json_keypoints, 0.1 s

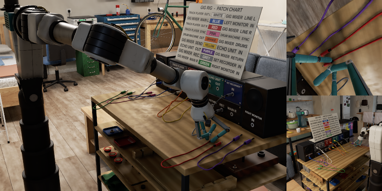R 549 -534 -15, 32 7 -94, -57 81 -13, 36, tips 0 -14 167, -38 -21 123, -13 8 168. Base. Camera -212 -1421 569, 45 84 -31, 88 -48 -2
{"arm": {"points": [510.8, -543.0, 97.9, 565.0, -556.7, -11.9, 533.3, -511.4, -19.0], "thumb": [0.0, -14.5, 167.2], "index": [-37.6, -21.5, 122.8], "middle": [-12.9, 7.6, 167.8]}, "base": [0.0, 0.0, 0.000]}

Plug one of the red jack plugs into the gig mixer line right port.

{"arm": {"points": [511.5, -542.2, 95.6, 565.8, -555.8, -14.1, 534.4, -510.8, -21.3], "thumb": [0.0, -15.0, 166.4], "index": [-37.6, -21.6, 122.5], "middle": [-12.8, 7.6, 167.9]}, "base": [0.0, -0.1, 0.000]}
